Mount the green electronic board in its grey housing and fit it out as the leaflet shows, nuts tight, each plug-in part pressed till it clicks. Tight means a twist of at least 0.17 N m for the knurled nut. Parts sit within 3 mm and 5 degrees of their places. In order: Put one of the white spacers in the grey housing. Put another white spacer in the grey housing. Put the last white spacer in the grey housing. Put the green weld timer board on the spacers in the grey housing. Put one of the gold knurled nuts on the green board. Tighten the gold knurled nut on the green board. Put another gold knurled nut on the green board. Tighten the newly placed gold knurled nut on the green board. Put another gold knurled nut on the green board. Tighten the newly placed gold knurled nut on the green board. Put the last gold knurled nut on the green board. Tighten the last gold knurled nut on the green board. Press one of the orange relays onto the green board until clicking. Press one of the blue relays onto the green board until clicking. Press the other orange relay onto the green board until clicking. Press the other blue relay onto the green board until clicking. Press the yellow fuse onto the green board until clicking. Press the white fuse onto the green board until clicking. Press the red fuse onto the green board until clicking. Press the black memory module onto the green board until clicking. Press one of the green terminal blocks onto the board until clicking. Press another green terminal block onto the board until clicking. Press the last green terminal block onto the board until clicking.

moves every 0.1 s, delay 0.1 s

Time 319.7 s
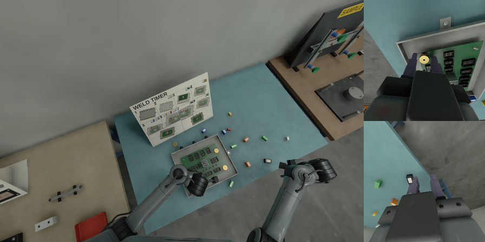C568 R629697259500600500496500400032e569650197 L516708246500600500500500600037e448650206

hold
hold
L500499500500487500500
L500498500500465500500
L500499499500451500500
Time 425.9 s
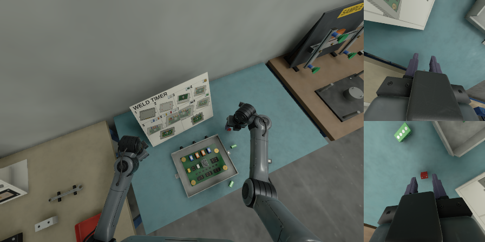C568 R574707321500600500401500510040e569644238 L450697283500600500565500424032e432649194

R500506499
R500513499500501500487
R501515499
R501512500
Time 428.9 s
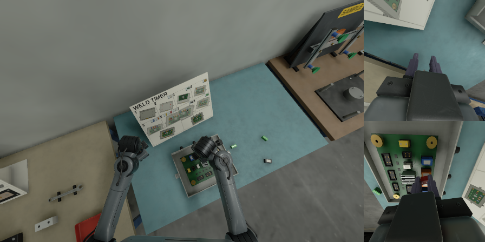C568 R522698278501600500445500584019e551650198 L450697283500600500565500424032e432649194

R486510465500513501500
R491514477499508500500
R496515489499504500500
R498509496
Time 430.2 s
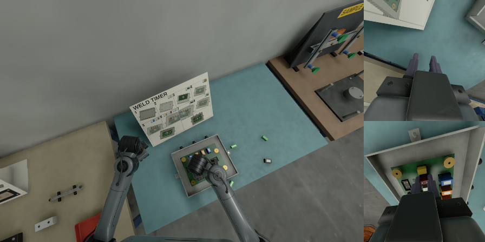C568 R517706264500600500464500593019e564649190 L450697283500600500565500424032e432649194

hold
hold
R501503500
R501500500
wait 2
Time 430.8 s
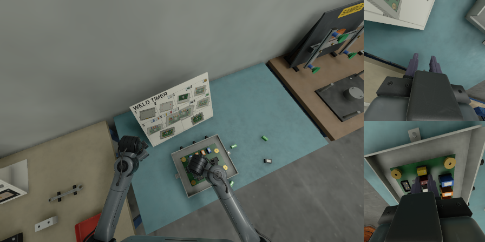C568 R517707264500600500464500593019e565649191 L450697283500600500565500424032e432649194

R501499501500500500514
R501499501500500500509
hold
hold
hold
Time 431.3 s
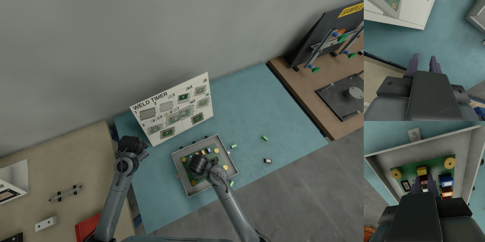C568 R517707264500600499464500593019e564649191 L450697283500600500565500424032e432649194

R500500500
hold
hold
hold
R503491500500502500528
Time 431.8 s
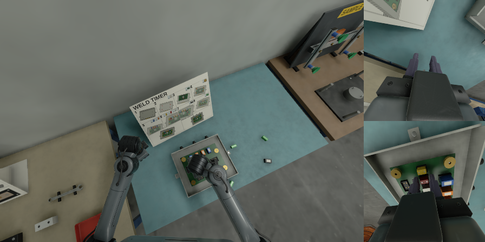C568 R517707264500600500464500593028e564649191 L450697283500600500565500424032e432649194

R508482501500505500500
R519483501500511500500
R528489502500516500500
R533495503500518500500
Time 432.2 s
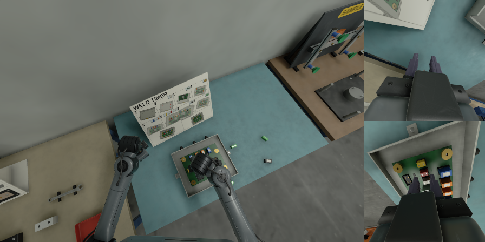C568 R521701265500600500472500596036e561649186 L450697283500600500565500424032e432649194

R533498504500518499500
R532500503500518499500
R532500503500518500500
R533500503500518500500
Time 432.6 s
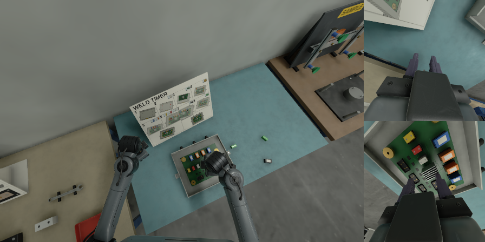C568 R536700266500600500500500600056e560647181 L450697283500600500565500424032e432649194

R533500503500518499500
R533500504500519499500
R532500504501518500500
R532500503501518500500
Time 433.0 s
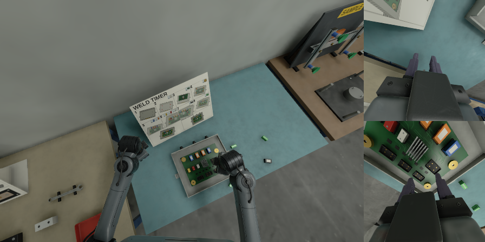C568 R551700267500600500528501596056e556646179 L450697283500600500565500424032e432649194

R533500503500518499500
R533500504500518499500
R532500504500518500500
R532500503500518500500
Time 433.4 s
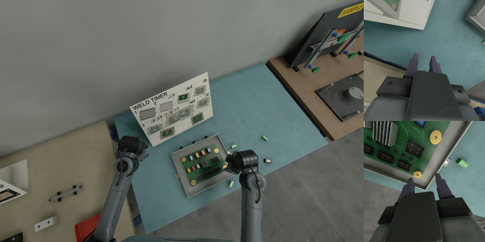C568 R565700269500600500553500584056e552646180 L450697283500600500565500424032e432649194

R532500503500518499500
R533500504500518499500
R533500503500518500500
R532500503500518500500
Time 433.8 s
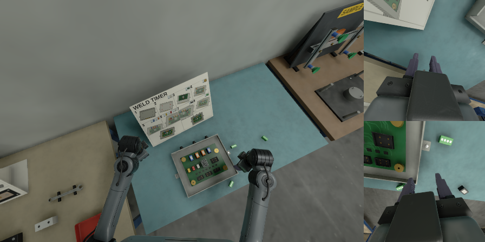C568 R578700270500600500572500569056e550647185 L450697283500600500565500424032e432649194

R532499503500518499500
R533499503500518499500
R533500503500518500500
R533501504500518500500
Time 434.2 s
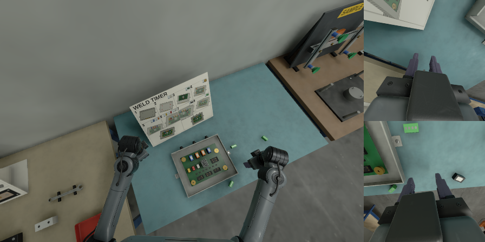C568 R594700271500600500590500543056e550649192 L450697283500600500565500424032e432649194

R533501504500518499500
R533501503499518499500
R532503503499518500500
R532506503500518500500
